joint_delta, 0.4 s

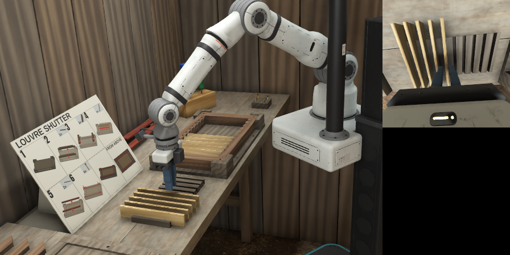R joints -86 52 80 0 48 52, 103 636 69, 0 0 -100, 57 -82 0, 16. Torso joints 529. Base. Camera -1087 1289 769, 79 -49 -36, -55 -83 -7

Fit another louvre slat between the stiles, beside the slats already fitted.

R501512503502482498500 B500500500
